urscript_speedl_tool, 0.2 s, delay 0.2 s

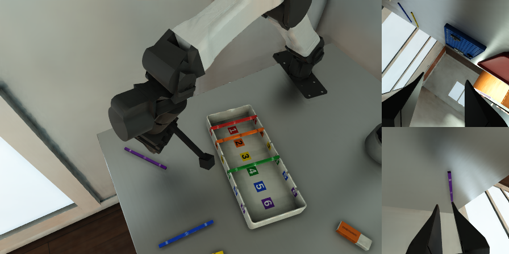R -97 525 316, -45 87 20, -42 -1 -91, 24. L 293 445 -70, -91 40 -9, 27 40 -88, 75. Camera 584, -3 82 57, 100 4 0

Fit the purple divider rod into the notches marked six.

speedl(in_tool([-0.008, 0.004, 0.014, 0.03, 0.00, 0.03]), a=5) # right
rq_move(173) # right
speedl(in_tool([0.000, 0.000, 0.000, 0.00, 0.00, 0.00]), a=5) # left
rq_move(0) # left
